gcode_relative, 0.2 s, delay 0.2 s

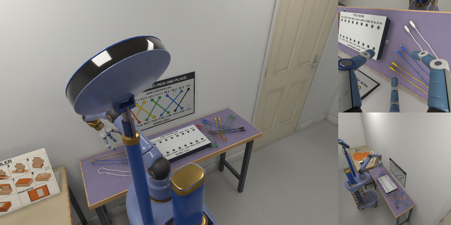R 521 43 197, -32 -43 -85, 34 78 -52, 89, tips 0 -57 147, 43 25 147, -43 25 147. Base. Camera -584 340 1157, 69 -45 -57, -58 -81 -6

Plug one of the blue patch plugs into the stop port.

G91 G1 X3.3 Y-4.5 Z-45.6 A-4.4 B0.5 C-2.4 S56.6
M100 (thumb) 0.0 6.4 0.0
M100 (index) -6.8 -3.5 0.0
M100 (middle) 6.8 -3.4 0.0
